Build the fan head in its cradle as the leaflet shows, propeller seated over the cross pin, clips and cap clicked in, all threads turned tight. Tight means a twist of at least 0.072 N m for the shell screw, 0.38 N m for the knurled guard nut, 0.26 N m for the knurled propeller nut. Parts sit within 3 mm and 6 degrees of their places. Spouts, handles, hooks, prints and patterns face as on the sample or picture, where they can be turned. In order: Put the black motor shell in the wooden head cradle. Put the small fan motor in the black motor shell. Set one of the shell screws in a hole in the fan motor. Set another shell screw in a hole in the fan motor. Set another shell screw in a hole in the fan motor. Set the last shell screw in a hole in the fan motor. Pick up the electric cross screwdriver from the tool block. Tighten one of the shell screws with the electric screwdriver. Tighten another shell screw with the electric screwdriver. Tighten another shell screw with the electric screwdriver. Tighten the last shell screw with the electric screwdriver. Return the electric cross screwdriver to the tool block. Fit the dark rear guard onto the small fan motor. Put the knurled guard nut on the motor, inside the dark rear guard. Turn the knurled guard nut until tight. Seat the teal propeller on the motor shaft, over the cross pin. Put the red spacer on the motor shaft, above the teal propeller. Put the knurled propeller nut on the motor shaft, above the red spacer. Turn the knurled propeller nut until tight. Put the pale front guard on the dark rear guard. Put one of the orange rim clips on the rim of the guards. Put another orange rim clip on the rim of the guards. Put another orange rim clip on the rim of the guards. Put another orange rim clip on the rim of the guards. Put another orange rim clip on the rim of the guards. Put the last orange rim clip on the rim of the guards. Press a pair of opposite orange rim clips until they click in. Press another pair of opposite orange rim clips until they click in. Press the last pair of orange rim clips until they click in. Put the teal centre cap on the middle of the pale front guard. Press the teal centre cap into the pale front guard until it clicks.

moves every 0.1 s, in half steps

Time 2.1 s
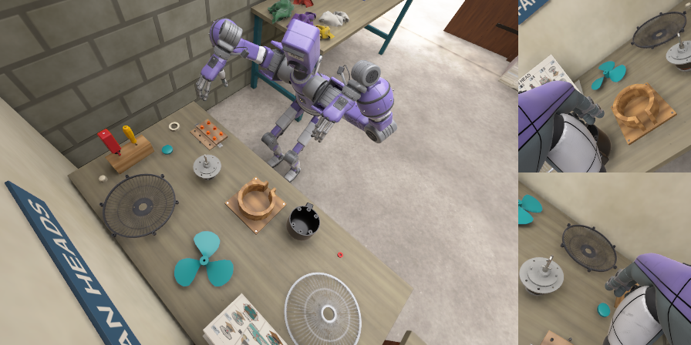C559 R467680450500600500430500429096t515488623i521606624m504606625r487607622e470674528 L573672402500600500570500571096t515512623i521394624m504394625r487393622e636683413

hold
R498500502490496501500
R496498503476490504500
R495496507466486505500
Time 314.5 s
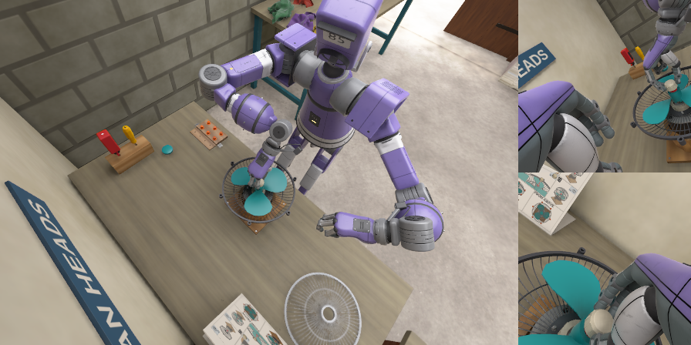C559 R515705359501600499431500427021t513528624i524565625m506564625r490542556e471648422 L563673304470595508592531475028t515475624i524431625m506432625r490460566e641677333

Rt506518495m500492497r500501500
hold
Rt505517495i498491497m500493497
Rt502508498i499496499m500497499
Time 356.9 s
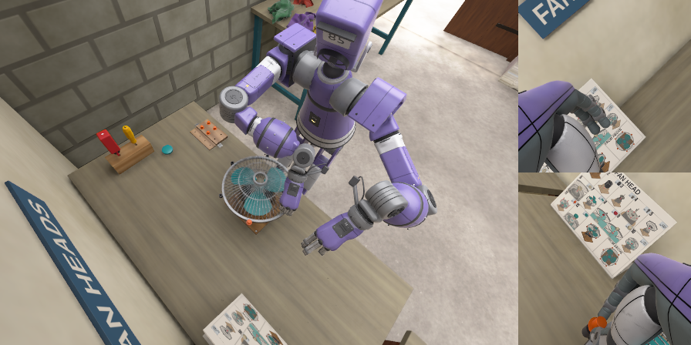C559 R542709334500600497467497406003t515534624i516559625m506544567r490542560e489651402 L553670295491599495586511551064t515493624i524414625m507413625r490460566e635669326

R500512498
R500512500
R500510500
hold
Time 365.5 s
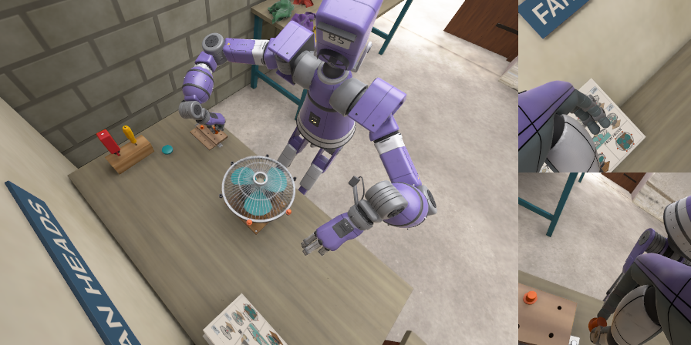C559 R467729439500600500586500550002t515534624i516558626m507545563r490542556e466660489 L553671295491599495586510551064t515493624i524414625m507413625r490460566e635670326

R563430432500524498500
R561432432500532498500
R562430430500536500500
R562432430500538498500
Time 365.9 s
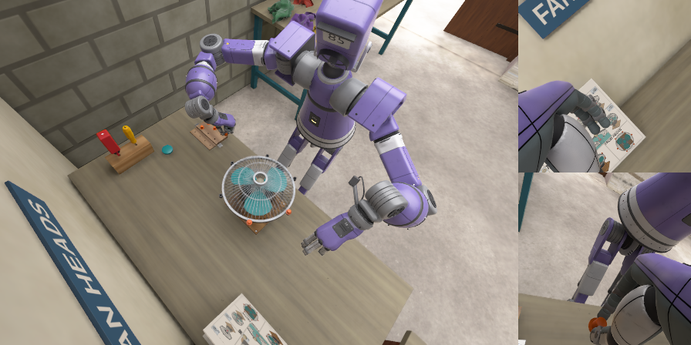C559 R479716426500600500594500535002t515534624i516558626m507545563r490542556e464658484 L553670295491599495586511551064t515493624i524414625m507413625r490460566e635670326

R566436429500538498500
R571440431500538498500
R573444431500538498500e490488461
R575448432500538498500
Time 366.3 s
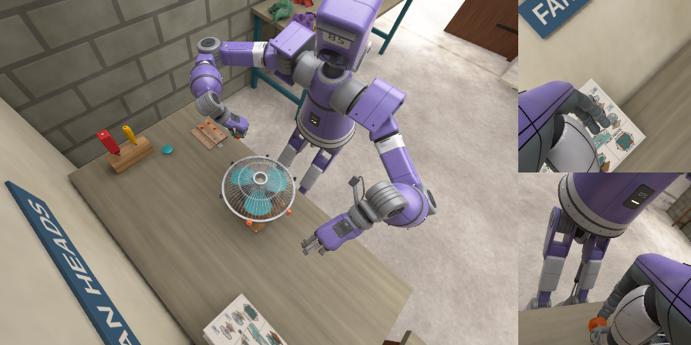C559 R493703412500600501600500510002t515534624i516558626m507545563r490542556e462656477 L553670295491599495586511551064t515493624i524414625m507413625r490460566e635669326

R576452430500538498500
R581460431500538498500
R585464431498540498500
R591472432498540500500e498488432
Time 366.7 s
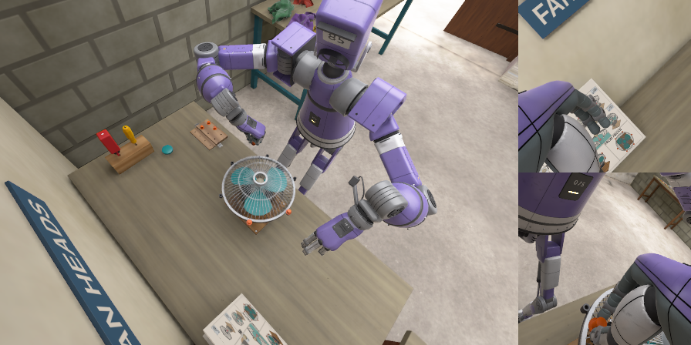C559 R511693396500600501598500479002t515534624i516558626m507545563r490542556e461655465 L553670295491599495586511551064t515493624i524414625m507413625r490460566e635669326

R593480434500538500500e499484425
R595492435500538498500e506488418
R600502437498540498500e511494411
R598512439498540498500e519496408
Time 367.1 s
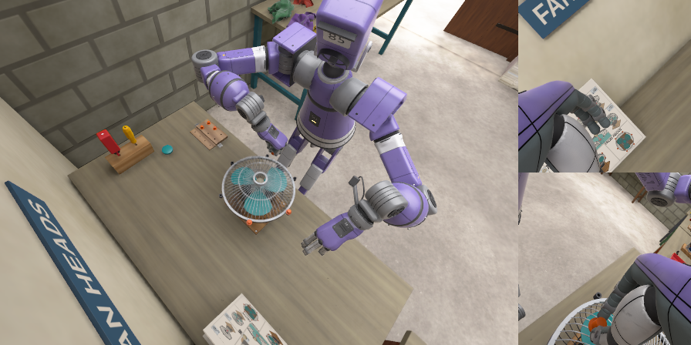C559 R528690385500600501590500457002t515534624i516558626m507545563r490542556e462652448 L553670295491599495586511551064t515493624i524414625m507413625r490460566e635669326

R598524439498538498500
R586544443498538498500
R576564452498538500500
R550570468498532500500
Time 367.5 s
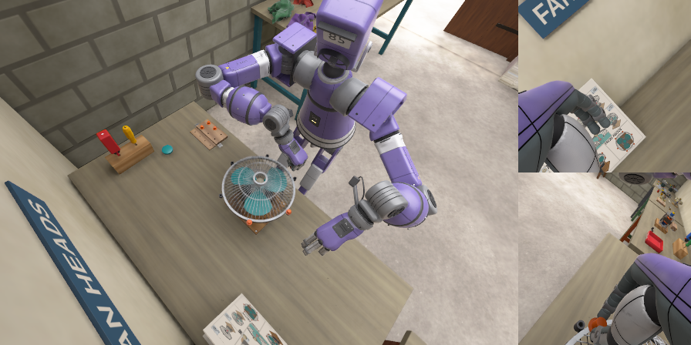C559 R548698372501600501574500432002t515534624i516558626m507545563r490542556e468655430 L553670294491599495586511551064t515493624i524414625m507413625r490460566e635669326

R528564482498526500500
R507540493
R502518498498506500500
hold
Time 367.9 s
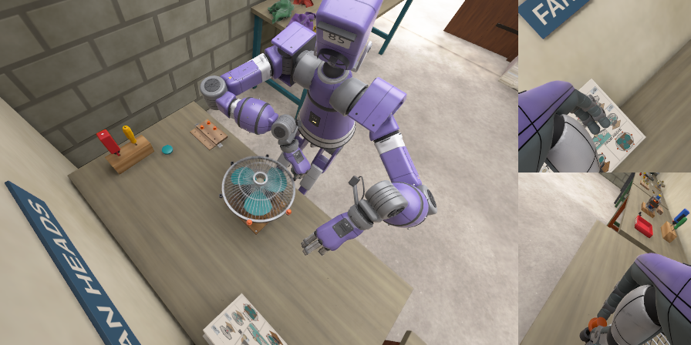C559 R552707370501600500565500424002t515534624i516558626m507545563r490542556e471662426 L553670295491599495586511551064t515493624i524414625m507413625r490460566e635669326

hold
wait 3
R498502500
hold
hold
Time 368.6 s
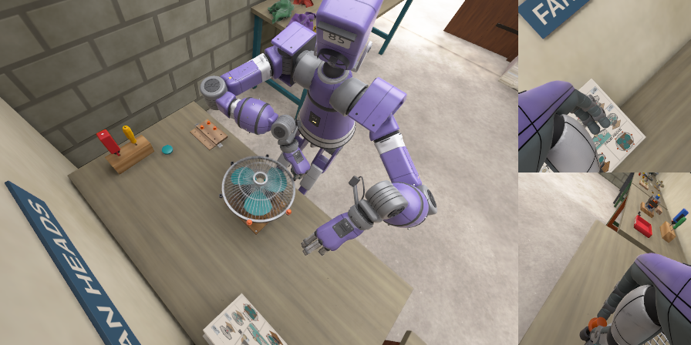C559 R552707370501600500565499424002t515534624i516558626m507545563r490542556e471662427 L553670295491599495586511551064t515493624i524414625m507413625r490460566e635669326

hold
R500506502500500498500
R500512502
R500514502500500498500
R500514500
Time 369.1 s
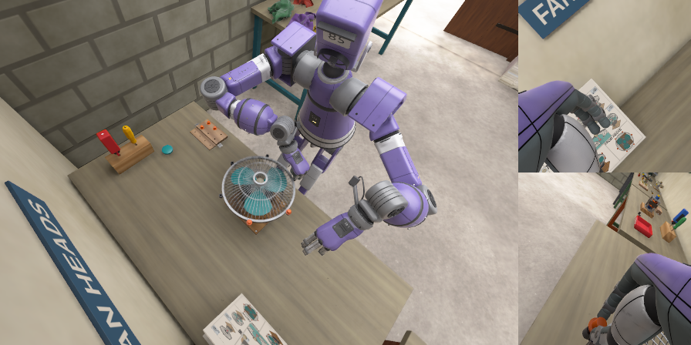C559 R552709370502600500565498424002t515534624i516558626m507545563r490542556e471664428 L553670295491599495586511551064t515493624i524414625m507413625r490460566e635669326

R500512500
R500510500
R500506500
hold
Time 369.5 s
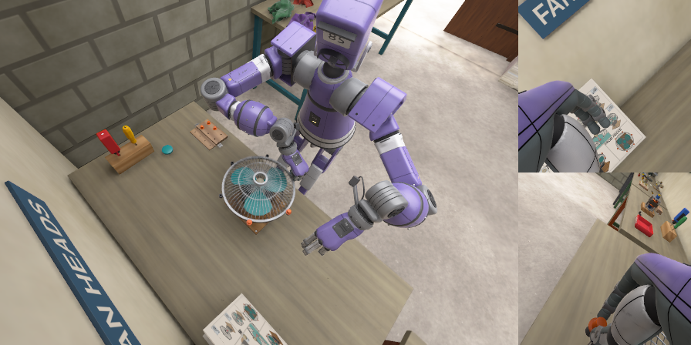C559 R552711370502600500565498424002t515534624i516558626m507545563r490542556e471665428 L553670295491599495586511551064t515493624i524414625m507413625r490460566e635669326

hold
hold
Rt502507498i501493498
Rt500502499i500498499
Rt500499500i500501500
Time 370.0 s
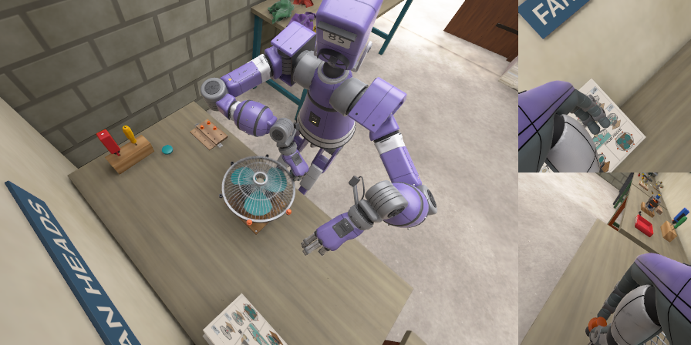C559 R552711370502600500565498424003t516534625i516559626m507545563r490542556e471665428 L553670295491599495586511551064t515493624i524414625m507413625r490460566e635669326

Rt500499500i500501500
Rt500498500i500502500
Rt500498500i500502500
Rt500496500i499505500m500500502r500499501
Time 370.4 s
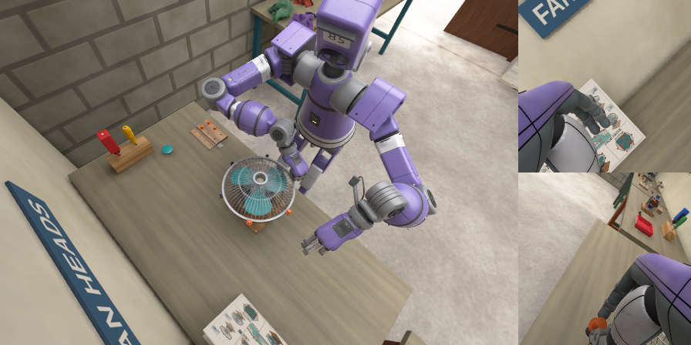C559 R552711370502600500565498424006t515532625i516561626m507545563r490542556e471665428 L553670295491599495586511551064t515493624i524414625m507413625r490460566e635669326

Rt500497500i499504500m500500504r500499505
Rm500499504r500499505
Rm500497505r500499506
R500498500m500498505r500499505
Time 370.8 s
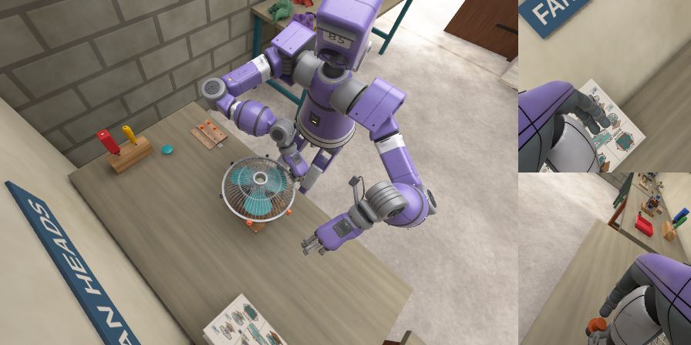C559 R552711370502600500565498424010t515529625i515565626m507543568r490541562e471665428 L553670295491599495586511551064t515493624i524414625m507413625r490460566e635669326

R500486500i500499500m499500503
R500472500m499500502r500500502
R500464500m500500502r500500501
R500468500m500500502
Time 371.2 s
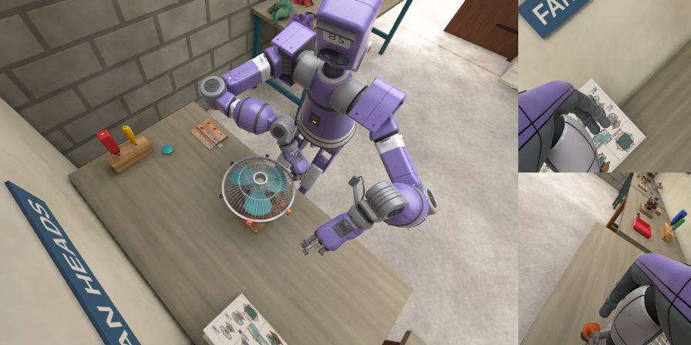C559 R552707370502600500565498424010t515529625i515565626m506542571r490540565e470662427 L553670295491599495586511551064t515493624i524414625m507413625r490460566e635669326

R500480500
Rm500501502
hold
hold
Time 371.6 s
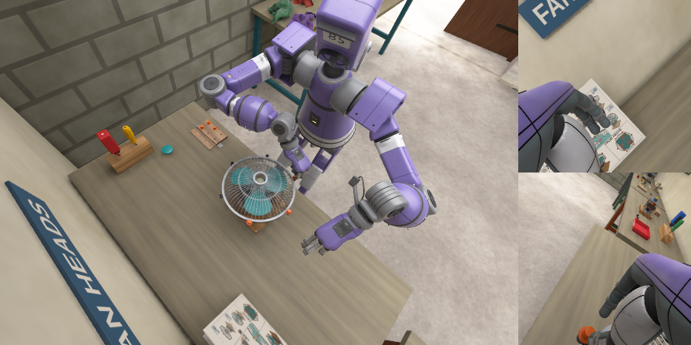C559 R552704370502600500565498424010t515529625i515564626m507543574r490540566e470661427 L553670295491599495586511551064t515493624i524414625m507413625r490460566e635669326

B498497500
B492491500
B484482501
B478476501
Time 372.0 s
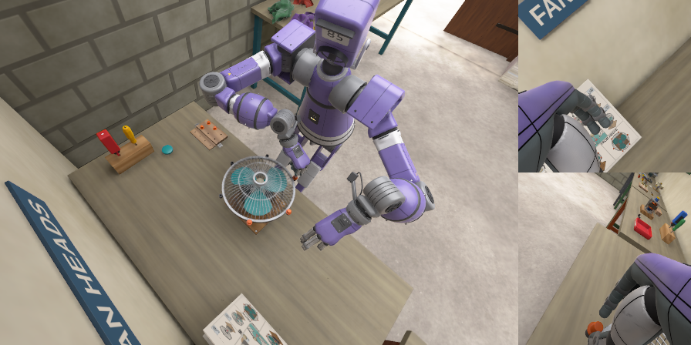C559 R551704376502600500565499424010t515529625i515564626m507543574r490540566e470661431 L553671300491599495585510551064t515493624i524414625m507413625r490460566e635669331

B476473501
B478477500
B486485500
hold
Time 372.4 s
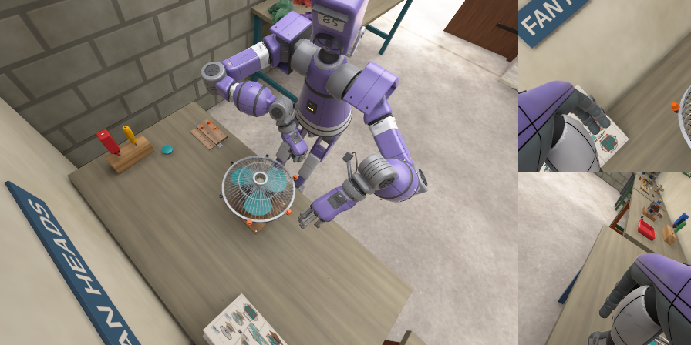C559 R551704388502600499565498424010t515529625i515564626m507543574r490540566e469661444 L552670313491599494585511551064t515493624i524414625m507413625r490460566e635669343

hold
hold
hold
hold
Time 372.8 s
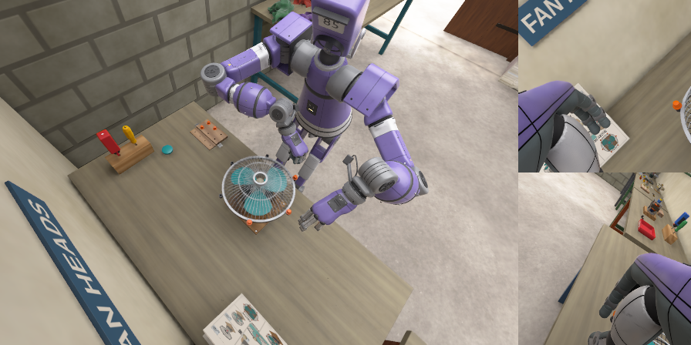C559 R551704387502600500565498424010t515529625i515564626m507543574r490540566e469661444 L552670311491599495585511551064t515493624i524414625m507413625r490460566e635669343

hold
hold
hold
hold
hold
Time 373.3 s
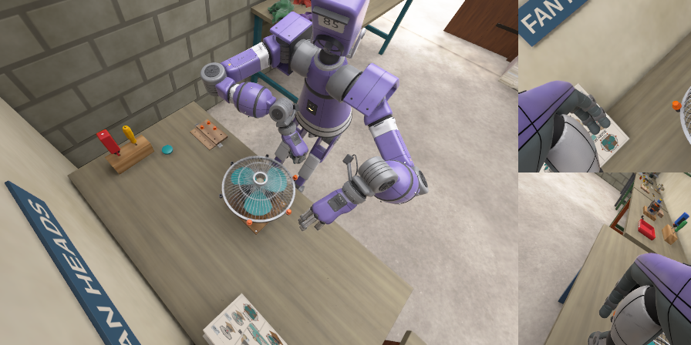C559 R551704387502600500565498424010t515529625i515564626m507543574r490540566e469661444 L552670311491599495585511551064t515493624i524414625m507413625r490460566e635669343

R485474510500488500500t500498500i500502500
R467454521500476500500
R437466538500468500500t500499500
R417496553500464500500
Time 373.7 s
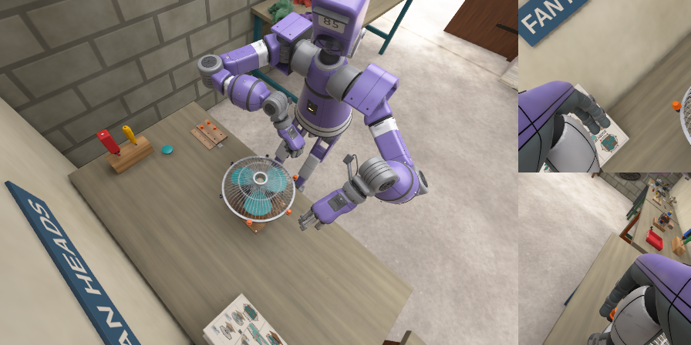C559 R547698390502600500573498432012t515527625i515566626m507543574r490540566e465655451 L552670311491599495585511551064t515493624i524414625m507413625r490460566e635669343

R406518559500460500500
R406532561500460500500
R408542558502460502500
R412546558502460502500
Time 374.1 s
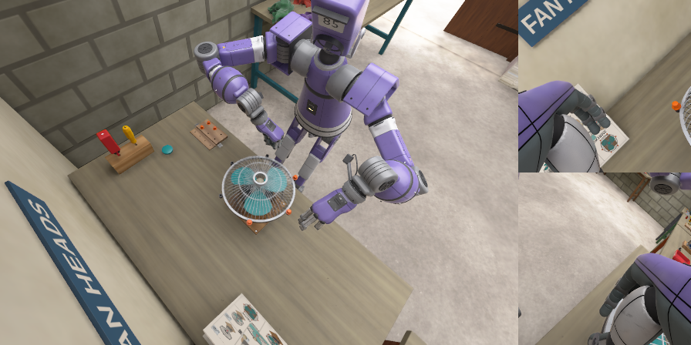C559 R528702402502600499589498454012t515527625i515566626m507543574r490540566e460658472 L552670311491599495585511551064t515493624i524414625m507413625r490460566e635669343

R412548560502460502500
R412550562500460502500e501506563
R413550566500458502500
R417548565500460502500
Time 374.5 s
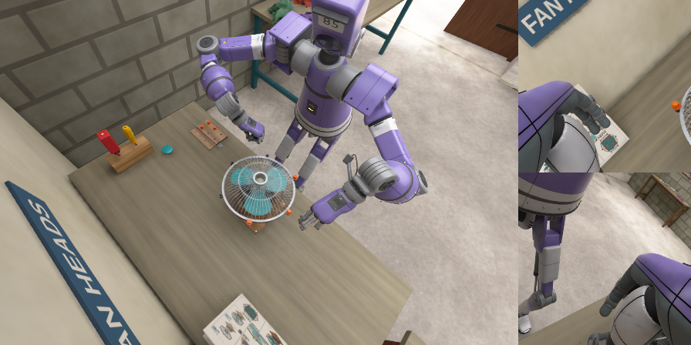C559 R508713416501600500599499484012t515527625i515566626m507543574r490540566e461660485 L552670311491599495585511551064t515493624i524414625m507413625r490460566e635669343

R417550569502460502500
R421548568500460502500
R424548572500460502500
R426548574500460502500e504496530
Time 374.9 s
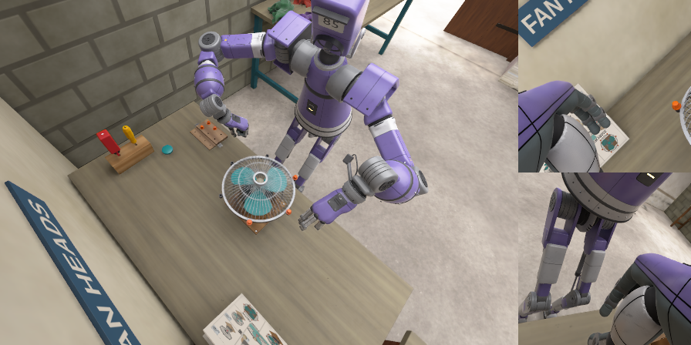C559 R492723430501600500599499511012t515527625i515566626m507543574r490540566e462661494 L552670311491599495585511551064t515493624i524414625m507413625r490460566e635669343

R425548578502458502500
R428546575500460502500
R429548579500460502500
R431550577501460504500
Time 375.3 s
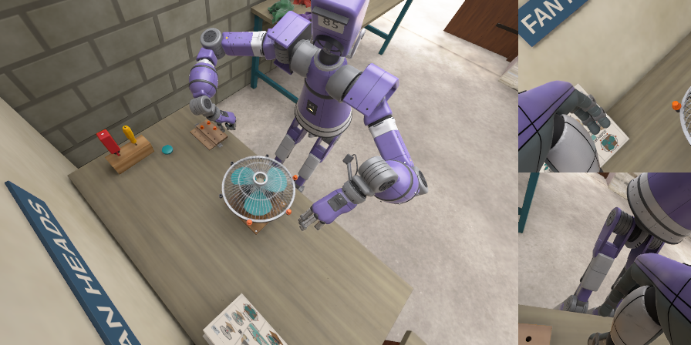C559 R477732446501600500592499539012t515527625i515566626m507543574r490540566e463661500 L552670311491599495585511551064t515493624i524414625m507413625r490460566e634670343

R429552579501458504500
R432552575500460502500
R445550563500470502500
R459546549500480502500e502502502
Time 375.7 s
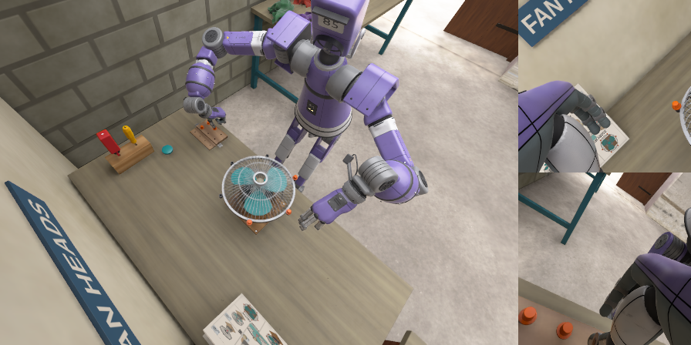C559 R464743461501600500579499561012t515527625i515566626m507543574r490540566e465662504 L552670311491599495585511551064t515493624i524414625m507413625r490460566e635670343

R476528526
R489510508
hold
hold
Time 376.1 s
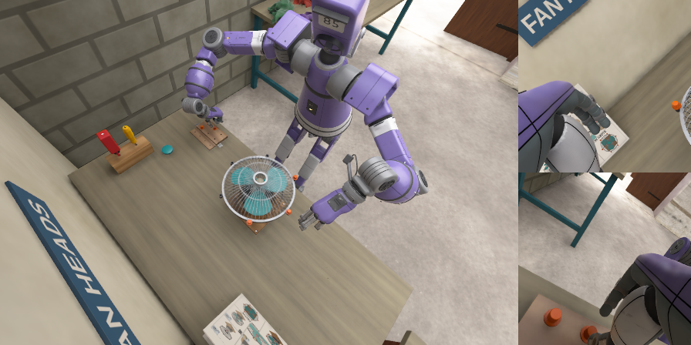C559 R460746464500600500577500564012t515527625i515566626m507543574r490540566e465662504 L552670311491599495585511551064t515493624i524414625m507413625r490460566e635669343

hold
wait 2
R502500498
hold
hold
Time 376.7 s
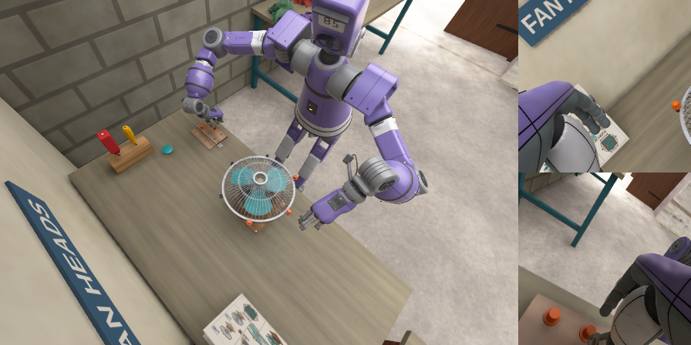C559 R461746464500600500577500564012t515527625i515566626m507543574r490540566e465662503 L552670311491599495585511551064t515493624i524414625m507413625r490460566e635669343

hold
R498514500
R498528500
R498534500
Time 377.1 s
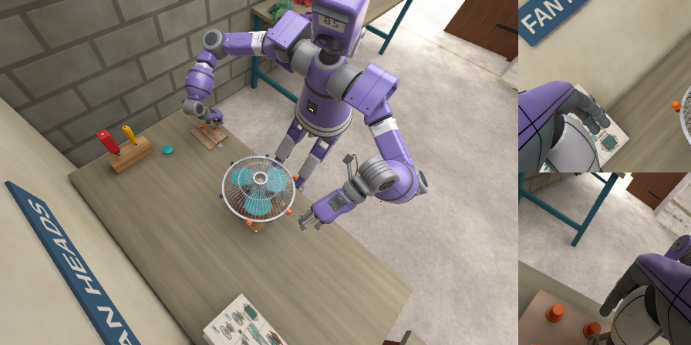C559 R460750464500600500577500564012t515527625i515566626m507543574r490540566e465664502 L552670311491599495585511551064t515493624i524414625m507413625r490460566e635669343

R498526500
R500514500
hold
hold
Rt500504500i500496500
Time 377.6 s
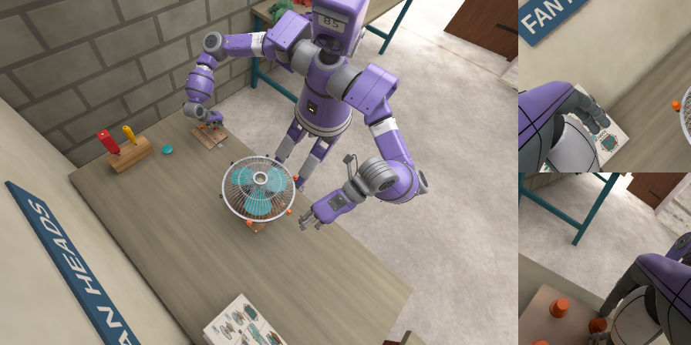C559 R460753464500600500577500564012t515527625i515566626m507543574r490540566e465665501 L552670311491599495585511551064t515493624i524414625m507413625r490460566e635669343

Rt500506500i501494500
Ri501493500
Rt500505500i500498499
Rt500505500
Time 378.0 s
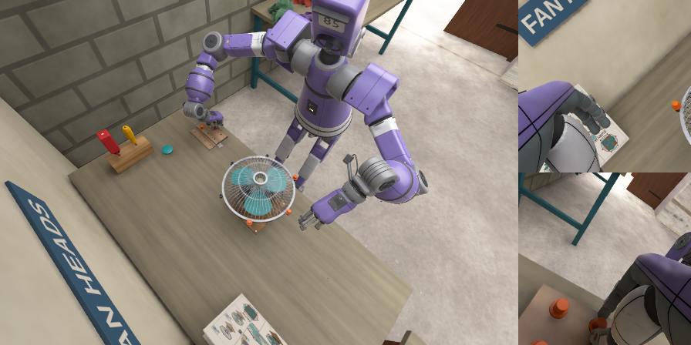C559 R460752464500600500577500564004t515533625i516560626m507543574r490540566e465665501 L552670311491599495585511551064t515493624i524414625m507413625r490460566e635669343

Rt500501499i500497499
Rt500504498i501492499m500500499r500500499
Rt501508497i502489497m500500497r500500497
R500498500
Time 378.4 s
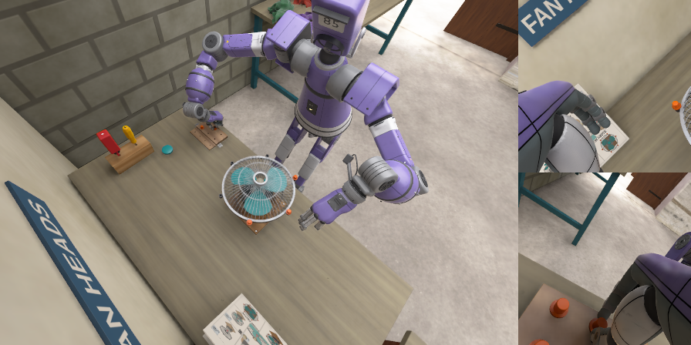C559 R460753464500600500577500564002t515534624i516558625m507543573r490540565e465665501 L552670311491599495585511551064t515493624i524414625m507413625r490460566e635669343

R500484500i501492498m500500497r500500497
R500470500i501493498m500500497r500500497
R500474500m500500497
Rm500500497r500500497
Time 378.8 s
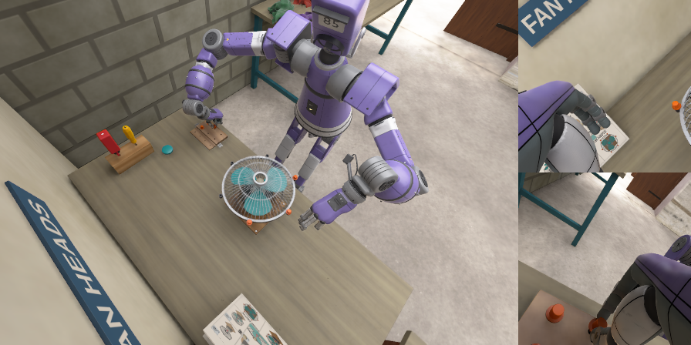C559 R460748464500600500577500564002t515534624i516558625m507544569r490540561e465663503 L552670311491599495585511551064t515493624i524414625m507413625r490460566e635669343

hold
R500500500m500500497r500501497
R499496496500502500500
R499476478500510500500m500500497r500501498
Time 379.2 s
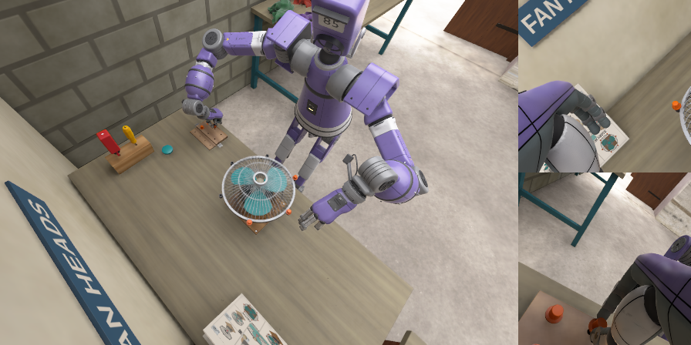C559 R460748464500600500577500564002t515534624i516558625m507544566r490541558e465663503 L552670311491599495585511551064t515493624i524414625m507413625r490460566e635669343

R499454456500522500500
R500440429500532500500m500501498r500501499
R499438413502538500500
R498440403502538498500
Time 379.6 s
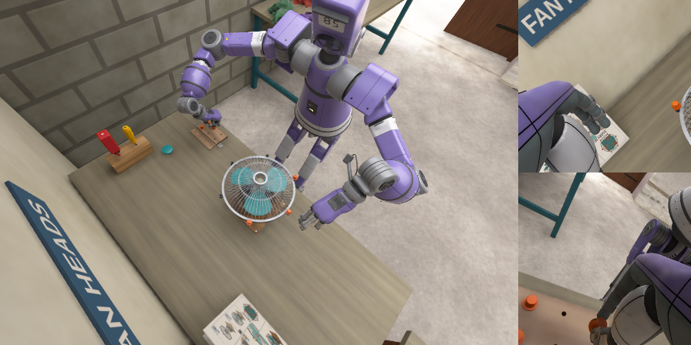C559 R460737451500600500588500547002t515534624i516558625m507544563r490542556e463662498 L552670311491599495585511551064t515493624i524414625m507413625r490460566e635669343

R497444401500538498500
R499446399500538500500e487490443
R501448399500538500500e489488443
R503448396500540500500e493488440
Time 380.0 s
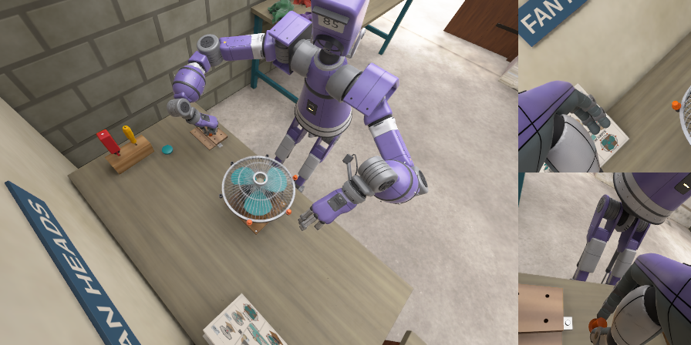C559 R460727433500600501597499525003t515534624i516558625m507545563r490542556e461660486 L552670311491599495585511551064t515493624i524414625m507413625r490460566e634670343

R505452398500538500500e498492444
R509454396498538500500e497490442
R513458397500538500500
R515458397500540500500
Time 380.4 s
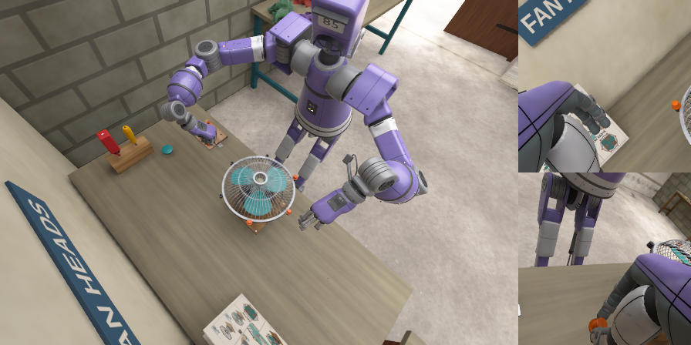C559 R461717410501600501600499495003t515534624i516558625m507545563r490542556e460659474 L552671311491599495585510551064t515493624i524414625m507413625r490460566e634670343

R519462396498540500500
R523466395498538500500
R525466397498538500500e510486442
R529468397500538500500t503509498r499501499e513484441
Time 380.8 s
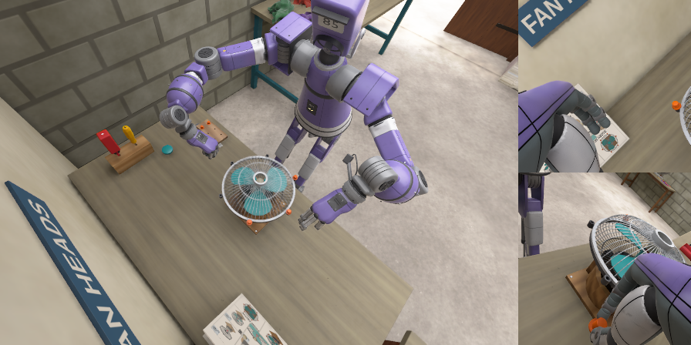C559 R466709388501600501595499467003t515534624i516558625m507545563r490542556e462657461 L552670311491599495585511551064t515493624i524414625m507413625r490460566e635669343

R533472396500538500500e515484441
R535476394500538500500e521488438
R535480396498538500500e523488440
R537486393498540500500t500508497i501492497
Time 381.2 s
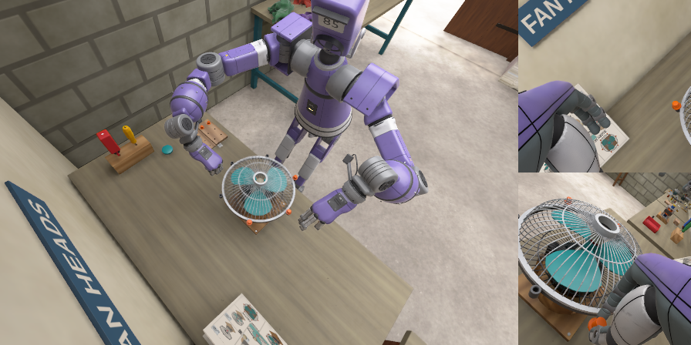C559 R472704369502600501584499446002t517534624i516558626m507545563r489543555e466654448 L552670311491599495585511551064t515493624i524414625m507413625r490460566e635669343

R536498400498538500500
R526516419498532502500
R516528445498526502500
R508526473
